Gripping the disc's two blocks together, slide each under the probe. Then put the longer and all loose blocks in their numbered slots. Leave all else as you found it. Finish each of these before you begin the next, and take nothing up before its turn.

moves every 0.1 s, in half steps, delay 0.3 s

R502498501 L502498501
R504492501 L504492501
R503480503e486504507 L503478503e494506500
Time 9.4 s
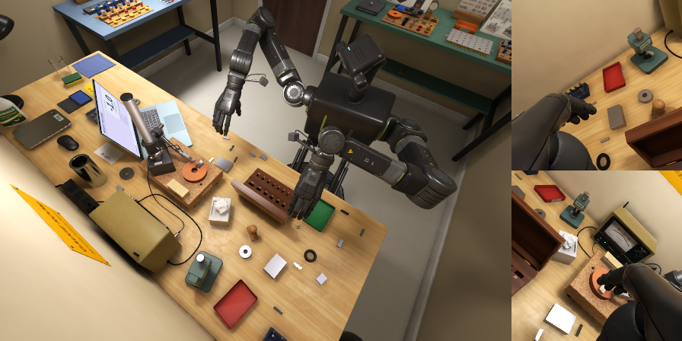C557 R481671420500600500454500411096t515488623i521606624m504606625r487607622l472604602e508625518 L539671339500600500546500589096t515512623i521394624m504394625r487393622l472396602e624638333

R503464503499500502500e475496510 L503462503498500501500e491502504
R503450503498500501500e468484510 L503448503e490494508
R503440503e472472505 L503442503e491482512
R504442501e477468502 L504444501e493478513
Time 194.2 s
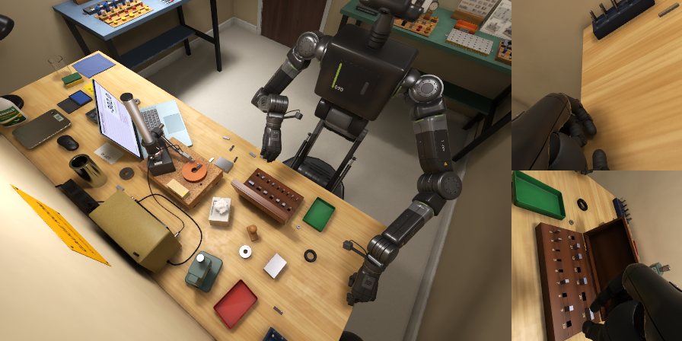C557 R519700400475597496515500401004t515533625i515561626m506543574r490540566l478539560e515699486 L593736278496600496534505594010t517471606i518435607m506457575r490460566l479461560e661669353

Lt498500502i500501500m500500499
Lt499498501i500504499m500500497r500500497l500500497
Lt499497501
R500494497e513504493 L510516500t499498502m500500497r500500497
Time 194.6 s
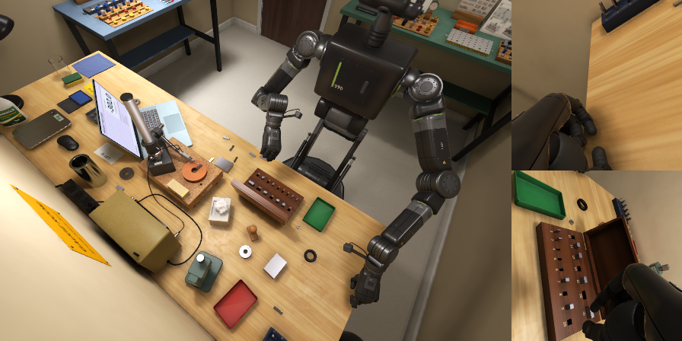C557 R519700401475597496515499401004t515533625i515561626m506543574r490540566l478539560e515699487 L595737277497600493530507595008t519469603i518435607m506457575r490460566l479461560e661670353

R500480497e533500488 L509500499t499500503i500501501m500500497r500500497l501499498e495510516
R502462496e549490482 L508480497t498501503i500500501m500500497l501499498e488504528
R500446497e554476478 L504458499t499503502i500499501m500500497r500499498l500499498e485494531
R501440502e550468476 L500440503t499504502i499497502m500500503r500500502l500500502e486482525
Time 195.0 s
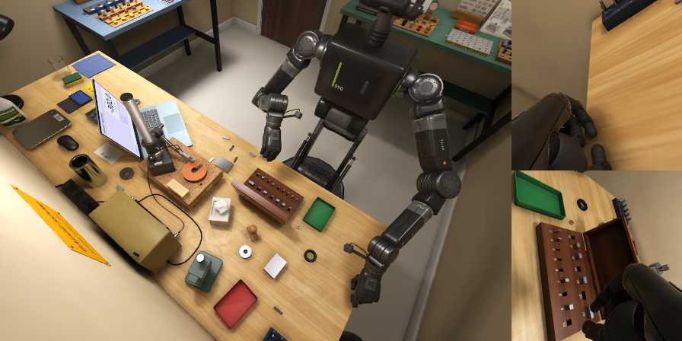C557 R519699401475597496515500401004t515533625i515561626m506543574r490540566l478539560e516699486 L596737277497600494530507595003t519466603i518439606m506457571r490460562l479461557e661670354

R499446506e543466481 L499444506i499497501m500500506r500501503e485478523
R500454503e542466487 L498452504r500501503e481478521
R498468501e542468497 L500468503r500500502l500500502e476480522
Re536484496 Lm500499501r500500502e478494518
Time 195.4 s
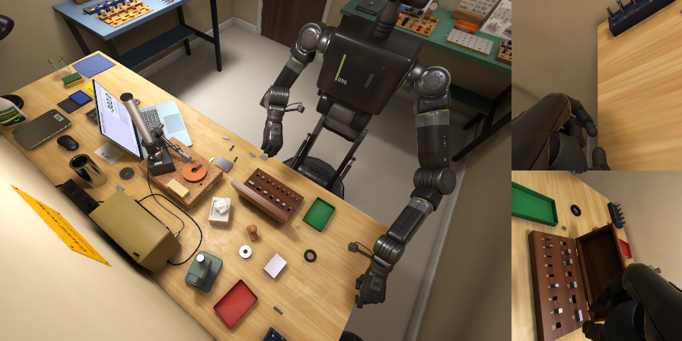C557 R519689400475597496515500401004t515533625i515561626m506543574r490540566l478539560e525695482 L597729276498600494530506595007t518469606i518437608m506457570r490460562l479460556e659669358

R500496503
Lr500499501l500501501
hold
hold
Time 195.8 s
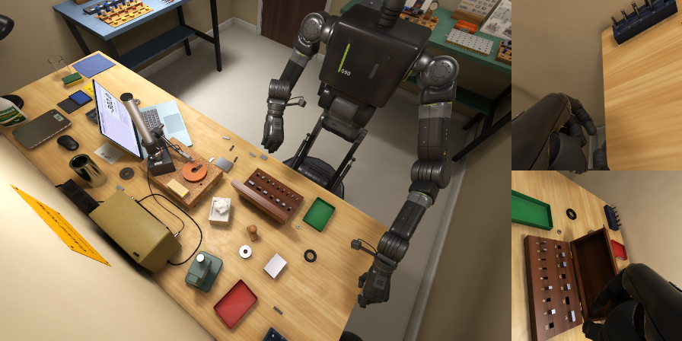C557 R519684400475597496515500401004t515533625i515561626m506543574r490540566l478539560e533689480 L597724276498600494530506595009t518470607i518435608m506457574r490461565l479460558e655665362

hold
B504501495
B513504481
B524507463
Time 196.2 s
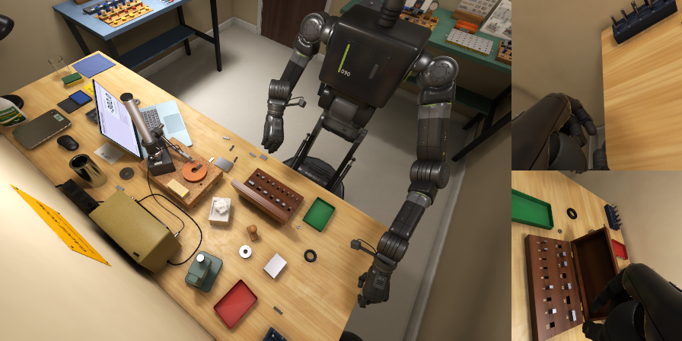C557 R519684400475597496515500401004t515533625i515561626m506543574r490540566l478539560e533690480 L597724276498600494530506595010t518470607i518435608m506456574r490460566l479461559e655666363

B535509447
B543510438
B545511435
B542511438
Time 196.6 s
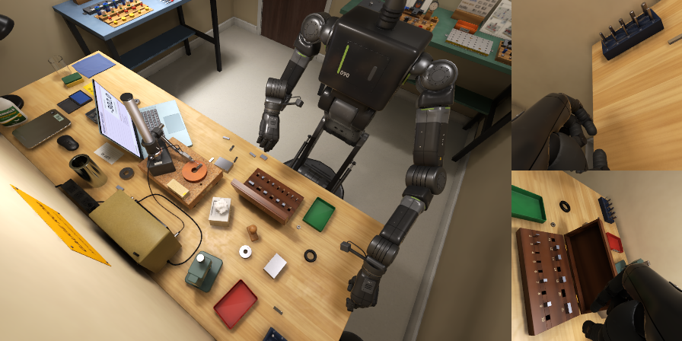C557 R515683401474597497510499401004t515533625i515561626m506543574r490540566l478539560e533690479 L586723273497600494535507593010t518470607i518435608m506456574r490460566l479461559e648666356

B535509447
L505492507 B525506462
B513503480
hold
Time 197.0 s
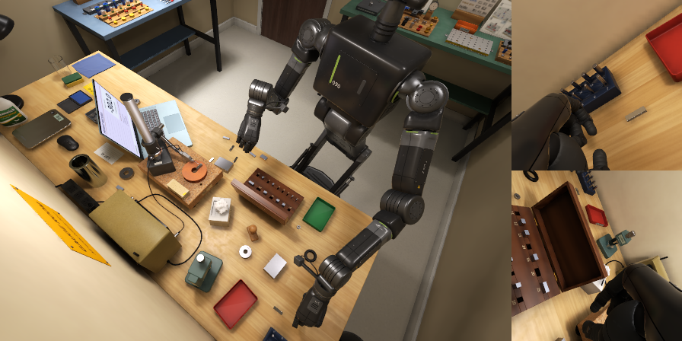C557 R495684400475597503490500401004t515533625i515561626m506543574r490540566l478539560e530690475 L539725261497600495553506584010t518470607i518435608m506456574r490460566l479461559e620666333

hold
hold
hold
hold
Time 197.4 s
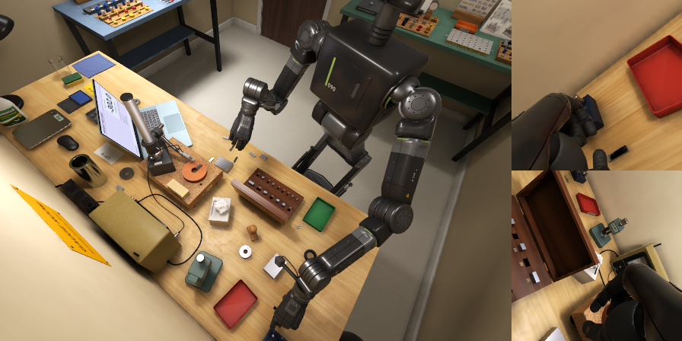C557 R490684402475597504485500401004t515533625i515561626m506543574r490540566l478539560e529690475 L527724261497600495558506582010t518470607i518435608m506456574r490460566l479461559e609666326

hold
hold
hold
L501484506
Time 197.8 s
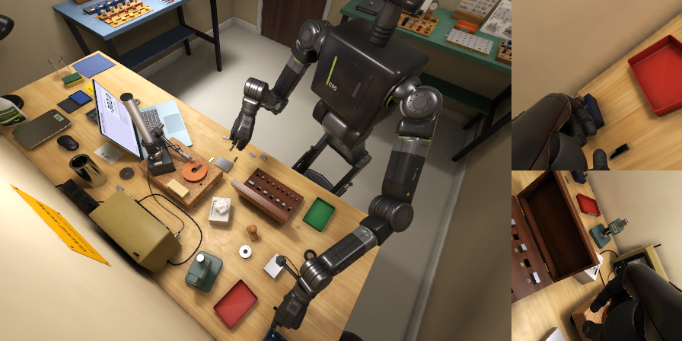C557 R490684402475597504485500401004t515533625i515561626m506543574r490540566l478539560e528690474 L527724261496600495557506582010t518470607i518435608m506456574r490460566l479461559e609666326

L498476506
L497486508
L497506508500502500500
L498514506
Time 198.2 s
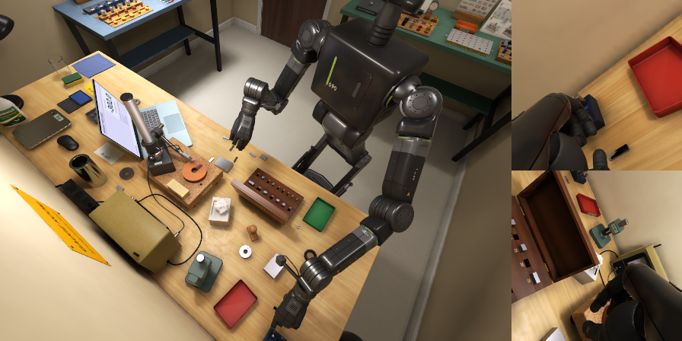C557 R490684402475597504485500401004t515533625i515561626m506543574r490540566l478539560e528690474 L527723261496600495557506582010t518470607i518435608m506456574r490460566l479461559e609666326

hold
hold
hold
L500508503
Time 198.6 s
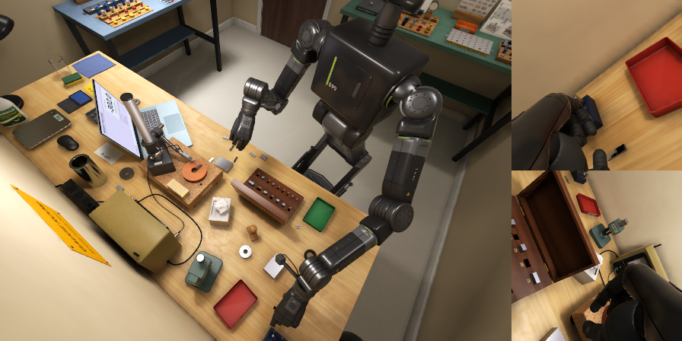C557 R490684402475597504485500401004t515533625i515561626m506543574r490540566l478539560e528690474 L527724262496600495558506581010t518470607i518435608m506456574r490460566l479461559e609666326

L502522504498500499500
L502538504
L500544503
L499542504
L499532504
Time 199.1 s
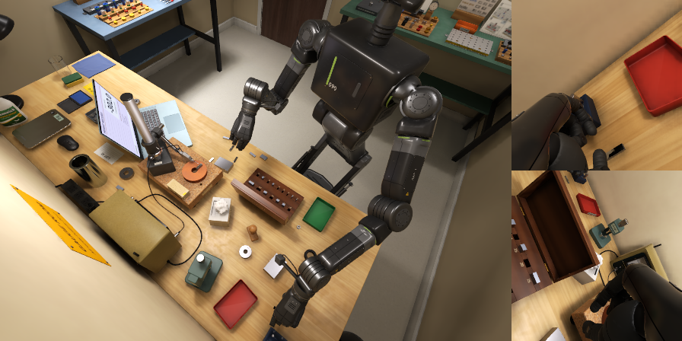C557 R490684402475597504485500401004t515533625i515561626m506543574r490540566l478539560e528690474 L527726262496600495558506581010t518470607i518435608m506456574r490460566l479461559e608666327

L500520503
L502512501
L502506501
hold
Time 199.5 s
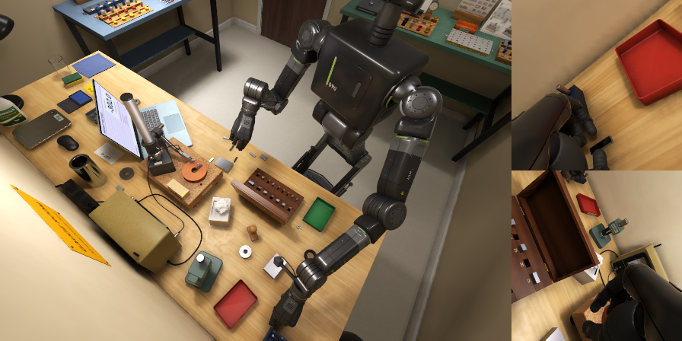C557 R490684402475597504485500401004t515533625i515561626m506543574r490540566l478539560e528690474 L527734262497600495558506581010t518470607i518435608m506456574r490460566l479461559e605668329

hold
Lt500497500i500503500
Lt500495500i500505500
hold
Li500505500
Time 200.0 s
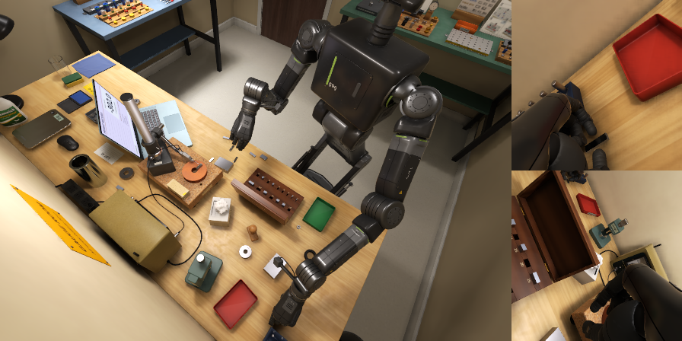C557 R490684402475597504485500401004t515533625i515561626m506543574r490540566l478539560e528690474 L527736262497600495558506581010t517470606i518435608m506456574r490460566l479461559e604668329

Li500505500
Lt500499500i501505500
Lt500498500i501505500
Lt500502500i500501500
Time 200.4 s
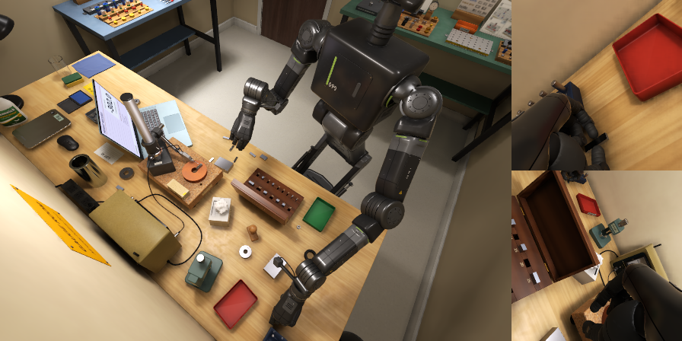C557 R490684402475597504485500401004t515533625i515561626m506543574r490540566l478539560e528690474 L527736262497600495558506581002t517466606i518440608m506456574r490460566l479461559e604668329

Lt500499499i500502498m500500499
Lt501497498i501503497m500500497r500500497l500500498
Ll501500497
L500492503t501496499i501504499m500500497r500500497
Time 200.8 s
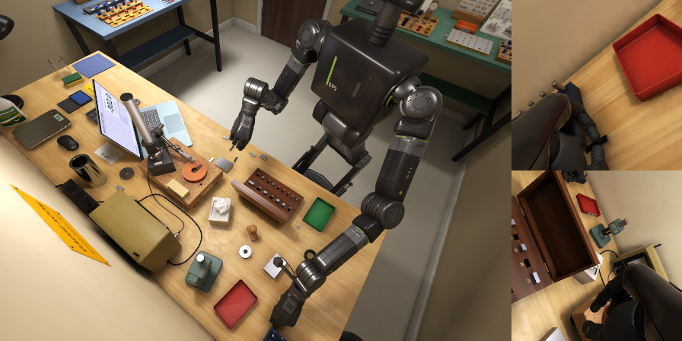C557 R490684402475597504485500401004t515533625i515561626m506543574r490540566l478539560e528690474 L527736262497600495558506581000t517465606i519445608m506456574r490460566l479461559e604668329

L499488502m500500497r500500497l501499498
L500482500t500495498i500505498m500500497l500500498
L500476500t500493497i500506497m500500497r500500497l500500498
L502460501m500500497l500500498
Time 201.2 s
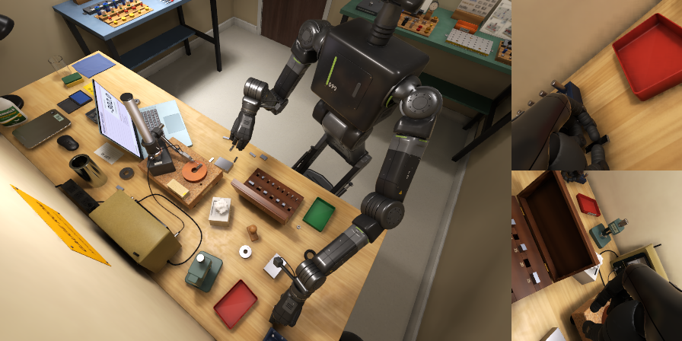C557 R490684402475597504485500401004t515533625i515561626m506543574r490540566l478539560e528690474 L527736262497600495558506581000t518465605i519445607m506456571r490460563l479461557e604668329

L500446503t501493497m500500497r500499497l500499498
L500446503
L500458503m500500497l500499498
L499476502m500499498r499499499
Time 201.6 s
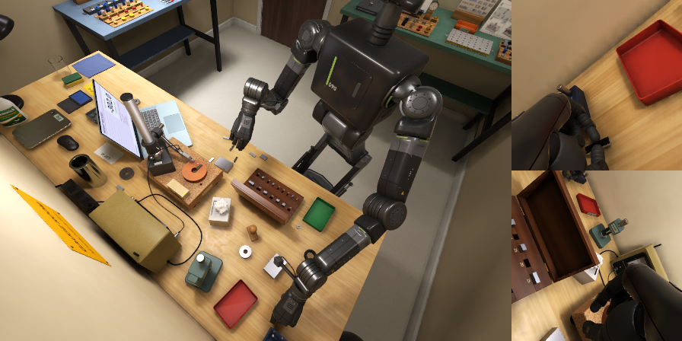C557 R490684402475597504485500401004t515533625i515561626m506543574r490540566l478539560e528690474 L527732262497600494558506581000t517465606i519445608m507456567r491460559l479460554e606668328

hold
hold
L500496503m500500499r500499499l500499499
hold
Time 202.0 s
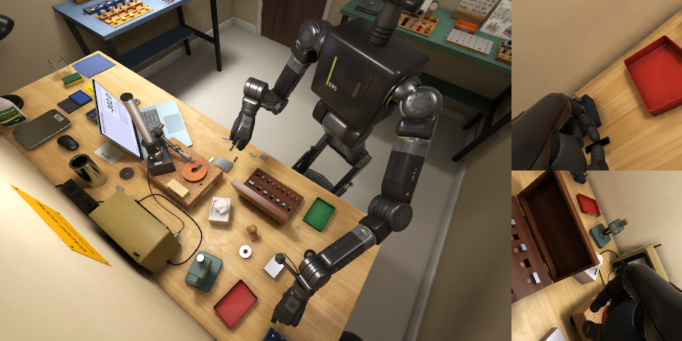C557 R490684402475597504485500401004t515533625i515561626m506543574r490540566l478539560e528690474 L527724262497600494558506581000t517465606i519445608m507456564r490459557l478459552e609667327

hold
R508496499500494500500t500498499i500502499e492498504 L508486513505500504500
R516494495500486500500e481494509 L515472526510498507500
R530490487500476497500e472488511 L529452549518496516500
R540488483500466497500e473488503 L537438567525496523500
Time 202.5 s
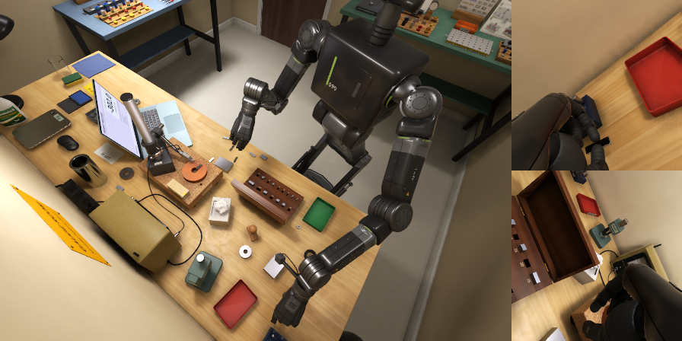C557 R490684402475597504485500401004t515533625i515561626m506543574r490540566l478539560e528690474 L527724262497600495558506581000t517465606i519445608m507455562r490458556l478458551e609667326

R548486479501460496500e480490490 L541430583530496527500
R552486476501458496500e484494481 L540432594533496527500e598500505
R551484475499458494500 L535438601533494527500e590498512
R549486477499458494500 L533444604533494527500
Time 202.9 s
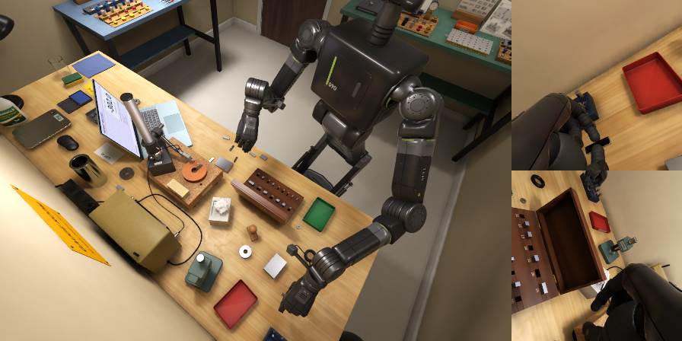C557 R496683399475597499503500400006t515531624i516562625m506543574r490540566l478539560e524688476 L532714273485599507556503583000t517465606i519445608m507455562r490458556l478458551e620668326

R549484477499458494500e469482485 L529448609534496528500
R551486475500458497500e462480487 L527452612534496528500
R549486477500458497500 L524458612533496527500
R549486477499458494500e475482474 L521460613531494528500
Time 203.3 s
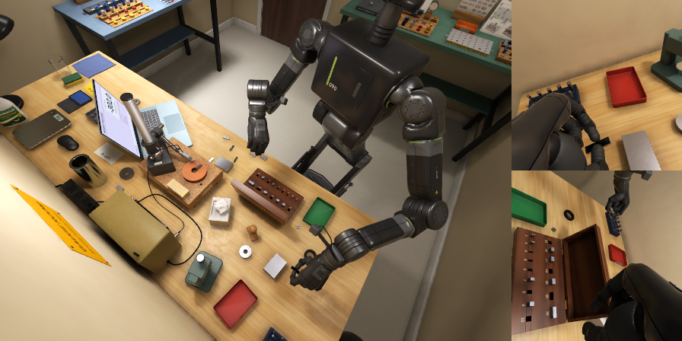C557 R507680393480598493531500405006t515531624i516562625m506543574r490540566l478539560e521687471 L538703292467591526553495585000t517465606i519445608m507455562r490458556l478458551e638668329

R548486476499458494500e468476476 L520464614531494528500
R544488478501462496500e471476476 L516466616534496528500
R535490483501470496500e479482477 L513470617533496527500
R524492488500478497500e485486484 L509472619531496528500
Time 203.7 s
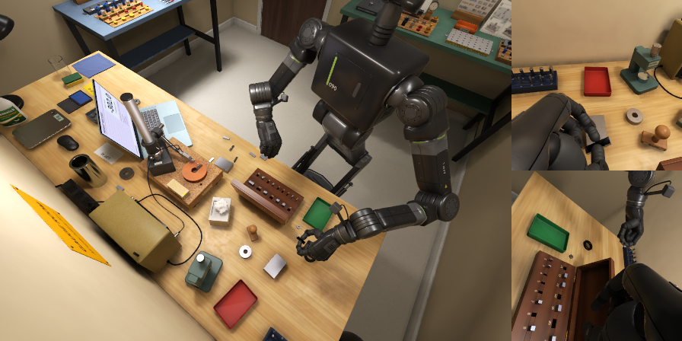C557 R517677388484598488557499418006t515531624i516562625m506543574r490540566l478539560e515683468 L543694314450576542551487585000t517465606i519445608m507455562r490458556l478458551e652670336

R511496496e490492493 L508476620531494528500
Re496496499 L505478621531496528500
R499498502 L500484622533496527500
L492488621533496527500
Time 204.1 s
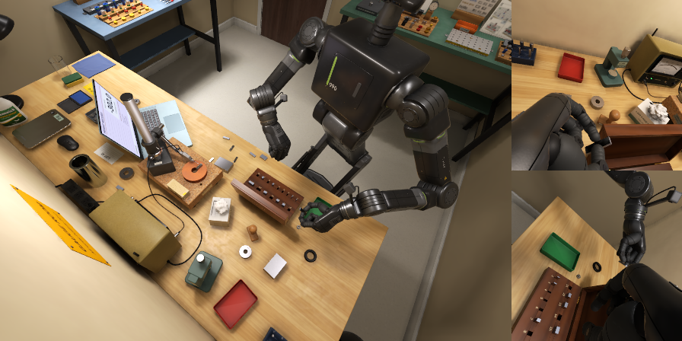C557 R523676385488598486570498429006t515531624i516562625m506543574r490540566l478539560e510679464 L545688335438558553552479583000t517465606i519445608m507455562r490458556l478458551e662675350

L485496621531494528500
L475502618531494528500
L456518599531496528500
L438532576531496528500
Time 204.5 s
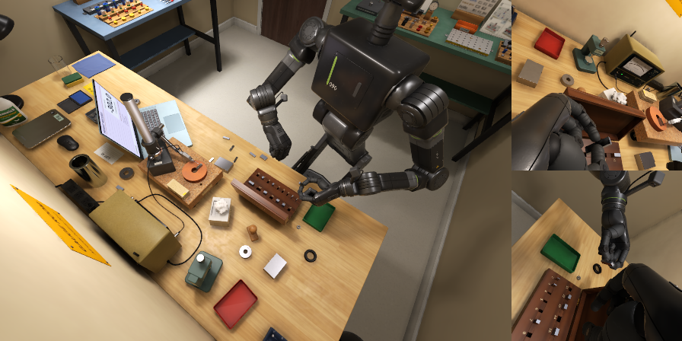C557 R524676384489598486572498430006t515531624i516562625m506543574r490540566l478539560e509678463 L545684361427530561554470579000t517465606i519445608m507455562r490458556l478458551e667680371

L423536550526496522500
L418528534520496517500
L431510526511498508500e439528512
L453498523505500504500e456518512
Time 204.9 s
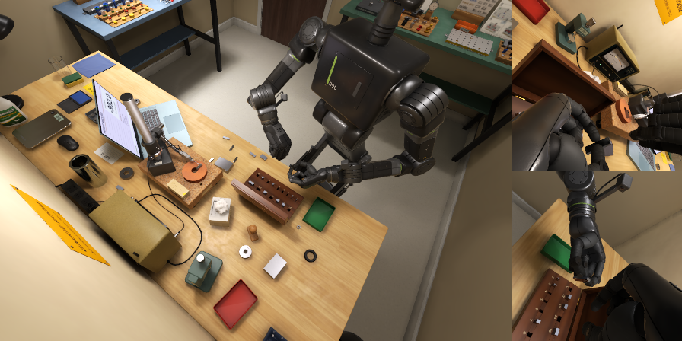C557 R524676385489598486571498430006t515531624i516562625m506543574r490540566l478539560e509678463 L536687380421502562557464574000t517465606i519445608m507455562r490458556l478458551e664684389

L476492515e477508511
Le491504506
hold
hold
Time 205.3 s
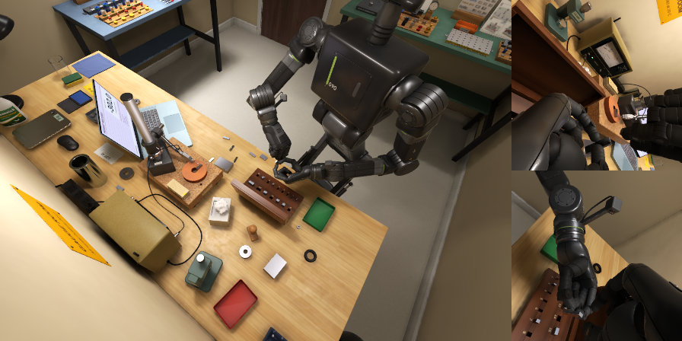C557 R523676385489598486571498430006t515531624i516562625m506543574r490540566l478539560e509678463 L525688385421493560558463572000t517465606i519445608m507455562r490458556l478458551e653689392

hold
hold
L498500499
R496500499 L498502496
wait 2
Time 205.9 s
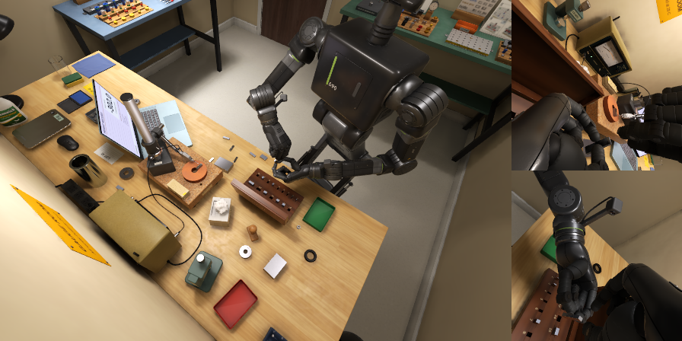C557 R524676385489598486571498430006t515531624i516562625m506543574r490540566l478539560e509678463 L524688385421493561558463572000t517465606i519445608m507455562r490458556l478458551e652689393

hold
R500508500498498496500
R499516502493496492500
R498524503490494490500
R496526502488492489500
